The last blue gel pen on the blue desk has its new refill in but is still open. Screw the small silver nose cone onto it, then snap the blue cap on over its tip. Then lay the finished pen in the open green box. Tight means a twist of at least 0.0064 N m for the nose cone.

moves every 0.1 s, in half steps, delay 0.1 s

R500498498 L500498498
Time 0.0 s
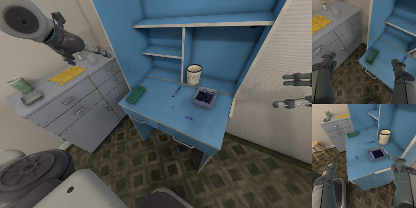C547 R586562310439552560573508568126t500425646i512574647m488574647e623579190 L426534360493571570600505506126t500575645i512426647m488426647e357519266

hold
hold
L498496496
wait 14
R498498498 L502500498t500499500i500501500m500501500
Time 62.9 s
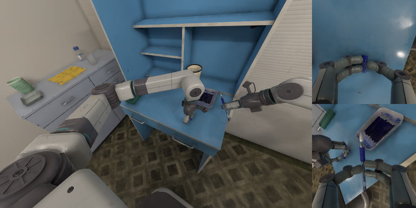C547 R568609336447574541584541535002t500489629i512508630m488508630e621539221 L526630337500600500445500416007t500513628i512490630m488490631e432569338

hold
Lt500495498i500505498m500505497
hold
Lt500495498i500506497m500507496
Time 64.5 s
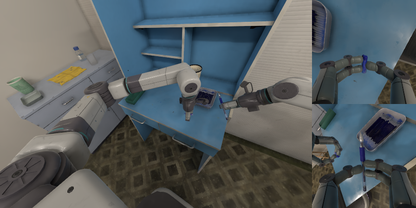C547 R566610337447574541584541535002t500489629i512508630m488508630e620539223 L527618339514599506475510404005t500512628i512490631m488490631e425566338

R490498506 L515462521495458478500
R490496504 L519466527493458476500
R490496504 L521468531491460474500t500490495i500513491m500513491
R490496504 L521472531491460472500
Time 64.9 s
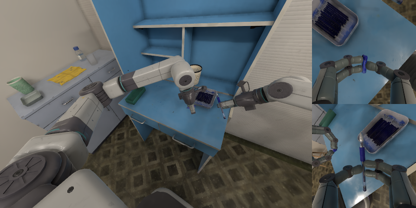C547 R564610339447574541584541535002t500489629i512508630m488508630e619539224 L531611344527596508505507400005t500512628i512490631m488490631e422566337

R490496506 L523472531493460474500
R488498505 L525472533491462474500t500489495i500514490m500514490
R490498504 L525474533491462472500
R490498504 L525476533491460472500m500515489
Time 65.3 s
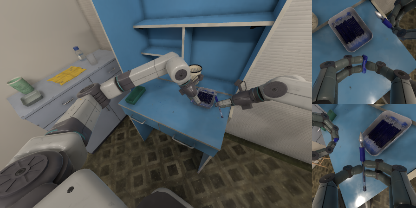C547 R562610340447574541584541535002t500489629i512508630m488508630e618539226 L536606352542590512534496406004t500512627i512490631m488490631e419567336

R490496504 L525474533491462472500
R490496504 L526476535491462474500t500488494i500515489m500516489
R490498506 L525476533491462474500
R490498506 L527476533489460472500
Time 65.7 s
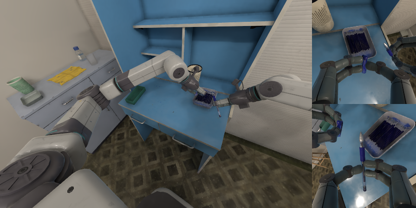C547 R559610342447574541584541535002t500489629i512508630m488508630e616539228 L543600361556580522560479423004t500512627i512490631m488490631e418569336

R490496504 L527476531489460472500
R490496504 L525478529491462474500
R490496504t500515489e491500516 L527478527491462472500
R490498504 L525480525491462472500
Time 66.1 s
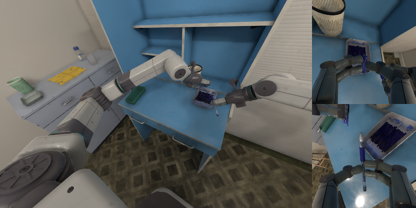C547 R557610344447574541584541535002t500489629i512508630m488508630e615538230 L549595368563570534574459446004t500512627i512490631m488490631e420571335

R492496504 L521486517491468476500
R494496502 L518490507493472480500
R494496502 L514500491493480484500
L509508478493486486500t500488495i500516488m500516488
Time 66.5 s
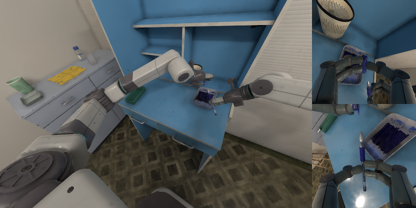C548 R557616345446574540583541537002t500489629i512508630m488508630e619544233 L554600371565562544576445467004t500512627i512490631m488490631e424580332

R496496500 L504510476496490490500
L502506480498494494500
R498496498 L500502488500498496500
hold
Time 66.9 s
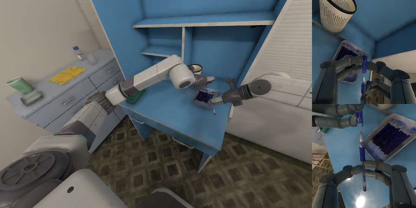C548 R557615345446574540583541537002t500489629i512508630m488508630e618544233 L555602367566560546575440472004t500512627i512490631m488490631e424582331

hold
hold
Lt500489496i500516487m500516487
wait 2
L502500496498500500500
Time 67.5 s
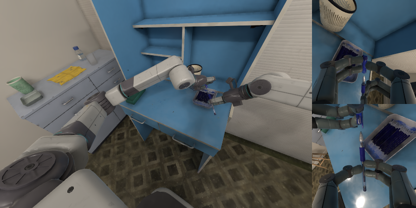C548 R557615345446574540583541537002t500489629i512508630m488508630e618544233 L555602367566559546574439472004t500512627i512491631m488490631e423583331

L504502492494502500500
L504506486
L502508484498500500500
L502508480
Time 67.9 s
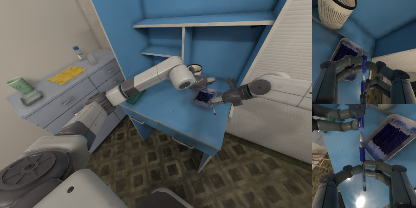C548 R557616345446574540583541537002t500489629i512508630m488508630e618544233 L556604365566561544574439473004t500512627i512491631m488490631e424584330

L502506480
L502508480
L502508482
L504508480t500489497
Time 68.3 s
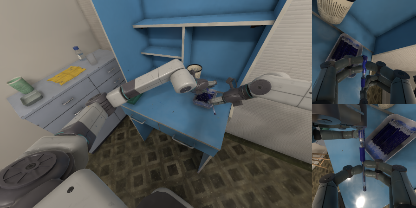C547 R555609345447574541584541535002t500489629i512508630m488508630e614538232 L555599362567560543573438471004t500512627i512491631m488490631e422578333

L503510478e506500502
L503510476e506500500
L503510474
L503510474
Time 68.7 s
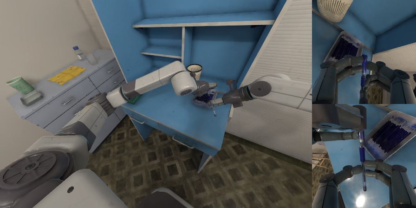C548 R557617344446575539583541537002t500489629i512508630m488508630e619544233 L556607360566560545574439473004t500511628i512491631m488490631e424584330

Rt500515488m500486491 L503514472t500486491i500514491m500515491
L505514472
L504510478
hold
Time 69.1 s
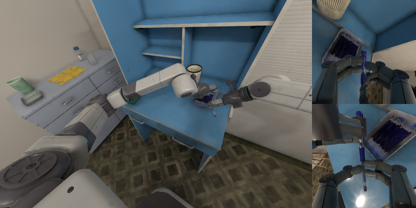C547 R555611344447574541584541535002t500489629i512508630m488508630e614539232 L555603358567561543574439471003t500510627i512492631m488490631e422579333

hold
hold
L502500492
L502502490
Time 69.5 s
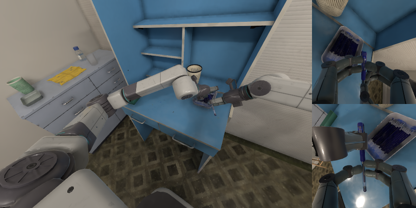C547 R555610345447574541584541535002t500489629i512508630m488508630e614538232 L555603357567561543574439471002t500510627i512492631m488490631e422579333

hold
hold
hold
L501502488
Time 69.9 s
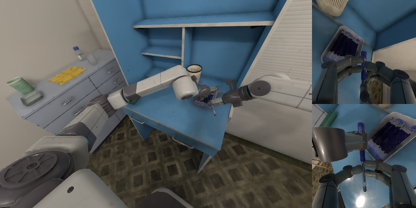C547 R555610345447574541584541535002t500489629i512508630m488508630e614538232 L555603357567561543574439471002t500510627i512492631m488490631e422580333

hold
L501502488
hold
hold
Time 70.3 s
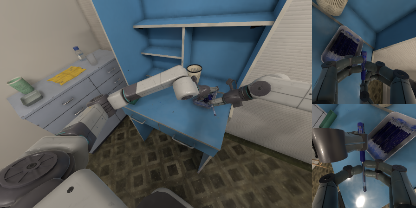C547 R555610345447574541584541535002t500489629i512508630m488508630e614538232 L556604356567561543574439471002t500510627i512492631m488490631e423580333

L501502486
L501504486
L501504486
hold
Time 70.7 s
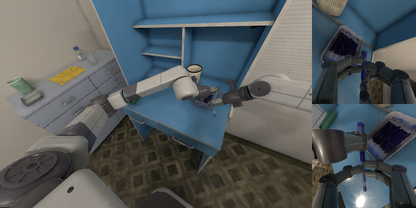C547 R555611344447574541584541535002t500489629i512508630m488508630e614538232 L556604356567560543574439471002t500510627i512492631m488490631e423580333

hold
L501504486
L501504484
hold
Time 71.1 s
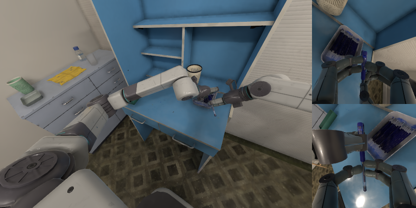C547 R555611344447574540584541535002t500489629i512508630m488508630e614538232 L556604356567560543574439471002t500510627i512492631m488490631e423580333

Lt500488493m500516490
L501504486
hold
hold
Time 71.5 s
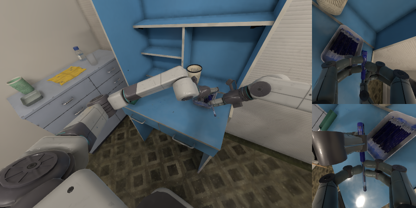C547 R555611344447574540584541535002t500489629i512508630m488508630e614538232 L556604356567560543574439471002t500510627i512492631m488490631e423580333

L501506484
L501506482
hold
hold
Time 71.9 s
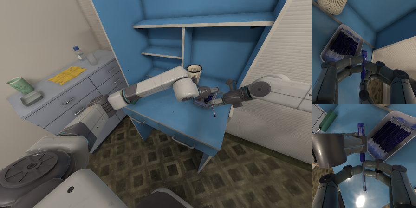C547 R555611344447574540584541535002t500489629i512508630m488508630e614538232 L556604355567560543574438472003t500510627i512491631m488490631e423580333

hold
L502502490i500515489m500515489
L502498496
L500496500
L500496502
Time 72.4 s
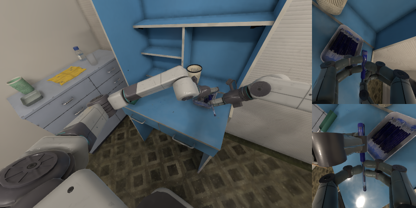C547 R555610345447574541584541535002t500489629i512508630m488508630e614538232 L556604356567561543574438472003t500510627i512490631m488491631e423580333

L498496502
L498494502
Ri500486491m500487492
hold
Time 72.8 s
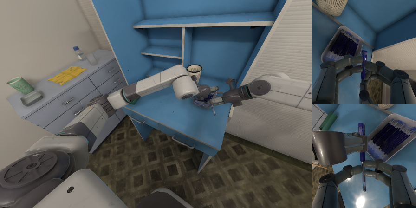C547 R555610345447574541584541535002t500489629i512508630m488508630e614538232 L556603357567561542573438472003t500510627i512490631m488491631e422580333

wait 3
L500496502
hold
L498494502
hold
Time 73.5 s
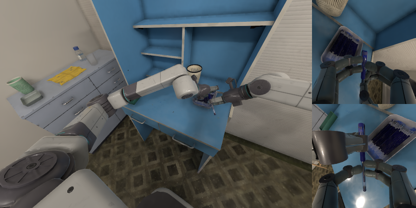C547 R555609346447574541584541535002t500489629i512508630m488508630e614538232 L556603357567561542574438472003t500511627i512490631m488491631e423579333

hold
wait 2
Rt500508494i500492495m500493496
Rt500501500i500499500m500499500
Rt500499500i500501500m500501500
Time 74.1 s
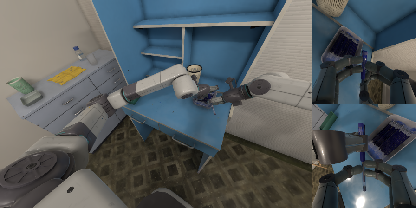C547 R555609346447574541584541535002t500489629i512508631m488508630e614538232 L555603357567561542573438472002t500510627i512490631m488492631e422579333

Rt500498500i500502500m500502500
Rt500498500i500503500m500503500
Rt500497500i500504500m500504500
Rt500493500i500508500m500508500
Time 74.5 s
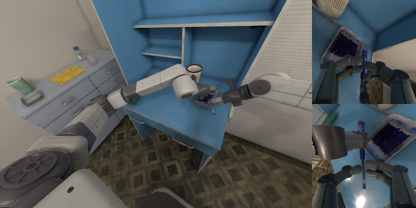C547 R555610345447574541584541535007t500487630i512510631m488510631e614538232 L555603358567561543574439472002t500510627i512490631m488492631e422579333

Rt500495500i500507500m500507500
Lt500488494m500514488
Rt500499500
hold
hold
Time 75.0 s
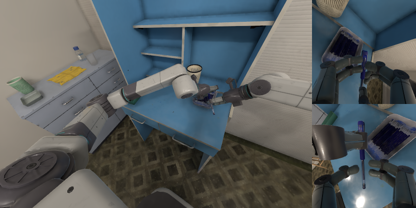C547 R555610345447574541584541535020t500481629i512518631m488518631e614538232 L555603358567561542574438472002t500510627i512490631m488492631e422579333

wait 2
R500494496
R502492496
R506490494
R506488492 L496498500500500502500
R506488492 L476496511500502506500
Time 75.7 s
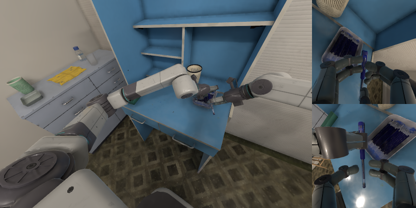C547 R556608345447574541584541535020t500481630i512518631m488518631e614538231 L555603358567561542574439472002t500510627i512490631m488492631e422579333

R506488494 L451494524501502512500
R506488492 L427492535499504516500
R506488492 L414494544499504520500
R504488492 L408494546499504522500
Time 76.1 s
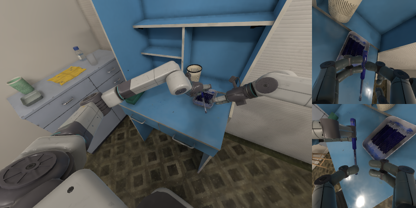C547 R557607344447574541584541535020t500481630i512518631m488518631e615537230 L545602362563566541578445470002t500510627i512490631m488492631e415575333

R506490492 L410494546499504524500
R508488492 L408494548499504524500
R508488494 L408494548499504522500
R506488494 L408494546499504522500
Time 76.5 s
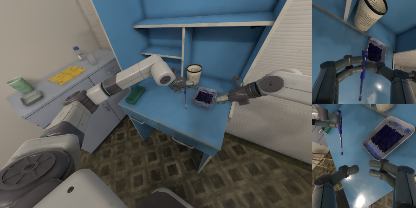C547 R559605342447574541584541535020t500481630i512518631m488518631e616537228 L525602373552576539585458468002t500510627i512490631m488492631e403569331

R506488492 L406496548499504522500
R506488492 L408498546499504522500
R506488492 L408500544499504522500
R508488492 L410498544499504520500
